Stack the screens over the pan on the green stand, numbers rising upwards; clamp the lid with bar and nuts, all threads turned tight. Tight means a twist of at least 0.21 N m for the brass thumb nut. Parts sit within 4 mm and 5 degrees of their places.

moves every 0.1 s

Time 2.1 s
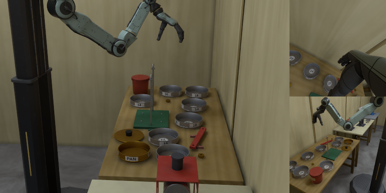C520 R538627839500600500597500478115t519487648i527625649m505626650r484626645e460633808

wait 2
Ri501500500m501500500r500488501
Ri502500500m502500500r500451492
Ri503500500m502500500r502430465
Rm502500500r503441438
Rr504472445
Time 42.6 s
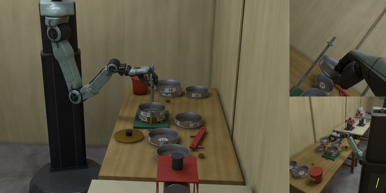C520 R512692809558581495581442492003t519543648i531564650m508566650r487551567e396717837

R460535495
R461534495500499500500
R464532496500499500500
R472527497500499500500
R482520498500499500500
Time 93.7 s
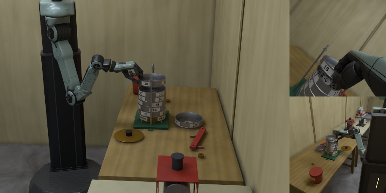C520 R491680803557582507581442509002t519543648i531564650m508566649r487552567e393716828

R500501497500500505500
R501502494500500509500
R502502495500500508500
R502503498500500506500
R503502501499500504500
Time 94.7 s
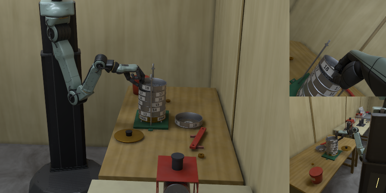C520 R492685801550587507586450509002t519544648i531564650m508566649r487552567e396715826

R497507501500500496500
R498505501501500496500
R498503501
hold
hold
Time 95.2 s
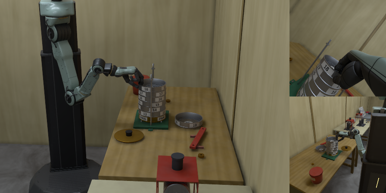C520 R491687802553584507584446509002t519544648i531564650m508565649r487552567e391717830

hold
R500500500t502509498i499496499m500496499
Rt500499500i500499500m500499500
Ri500501500m500501500
hold
Rt500500499i500501499m500501499
Rt500499500i500501500m500501500
Rt500495500i500505500m500506500r500500501
Rt500492500i500510500m500509500r500498505
Ri500508500m500507500r500499506
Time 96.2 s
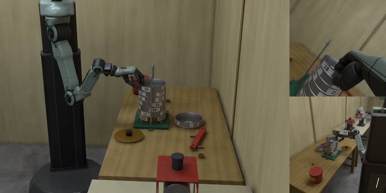C520 R491687802554584508584446509015t519538648i531571650m508572649r487551569e391717830

Rt500498500r500499506
Rt500502500r500499506
Rr500498505
Rr500498504
hold
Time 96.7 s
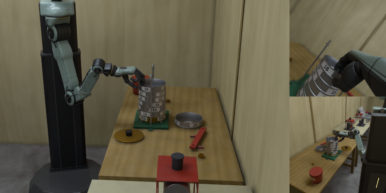C520 R491687802554584508584446509019t519537648i531575650m509576649r487548579e391717830

hold
R500492500r500500501
R498483500
R492480502
R486484506500498500500
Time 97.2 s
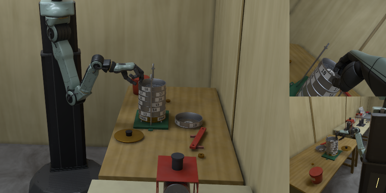C520 R489681803554584508583446509019t519537648i531575650m509576649r487548580e393716827

R487494519500495499500
R492504531500493498500
R496509534500492499500
R499510532500492499500
R500511530501492499500
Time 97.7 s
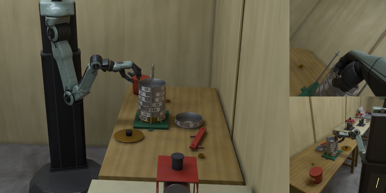C520 R486684819554583515580444520019t519537648i531575650m508576649r487548580e389718833

R500513531501492500500
R500516537500491500500
R501520543500490499500
R502521545501490499500
R501520544501490499500
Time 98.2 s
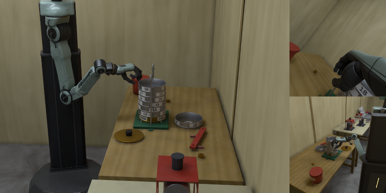C520 R486694842551582524575443534019t519537648i531575650m508576649r487548580e380721843

R500517539501493500500
R500513532501496500500
R500507518
R500502505
hold
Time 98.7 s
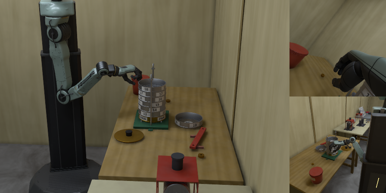C520 R486698853550582527573443537019t519537648i531575650m508576649r487548580e374721847

hold
hold
hold
R500497500
R500493500e500493500
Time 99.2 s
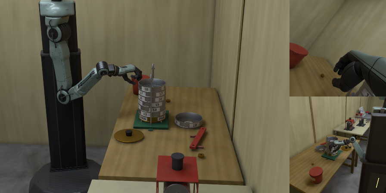C520 R486698853550582528573443537019t519537648i531575650m508576649r487548580e375721847

R500488500e498487501
R500484500e498482501
R500481500e500480500
R500477500e502479499
R500474500e503479499
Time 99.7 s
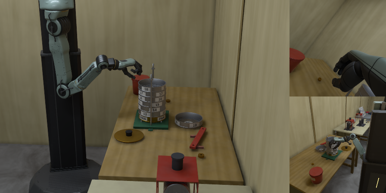C520 R486687853550582528573443537019t519537648i531575650m508576649r487548580e375712847

R500475500e502479499
R500478500e500479500
R500480500e499479500
R500480500e499479500
R500479500e499479500
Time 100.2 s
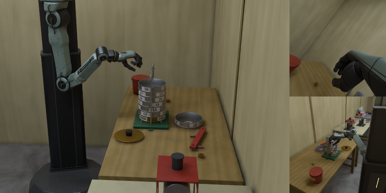C520 R486674853550582528573443537019t519537648i531575650m508576649r487548580e376700846

R500479500e500479500
R500478500e500480500
R500480500e499480500
R500480500e499480500
R500479500e500480500
